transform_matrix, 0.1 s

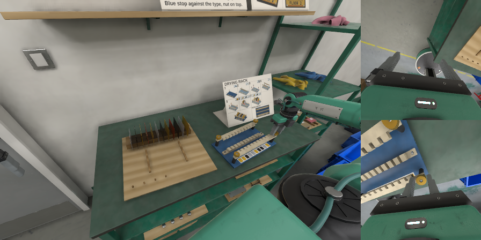R 327 -800 87, 1 1 -100, -29 -96 -1, 34. L 553 287 263, 0 0 -100, 0 -100 0, 110. Base. Head -32 38. Camera 127 -47 623, 67 -41 -62, -53 -85 0
right matrix: 0.955 -0.295 0.007 0.327 -0.295 -0.955 0.006 -0.800 0.005 -0.007 -1.000 0.087; gripper: 0.034
left matrix: 1.000 0.001 -0.002 0.553 0.001 -1.000 0.000 0.287 -0.002 0.000 -1.000 0.263; gripper: 0.110
base: 0.000 0.000 0.000
head: -0.555 0.667

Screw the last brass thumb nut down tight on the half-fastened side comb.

right matrix: 0.979 0.205 0.010 0.326 0.205 -0.979 0.007 -0.800 0.011 -0.004 -1.000 0.086
left matrix: 1.000 0.001 -0.001 0.553 0.001 -1.000 -0.001 0.287 -0.001 0.001 -1.000 0.264
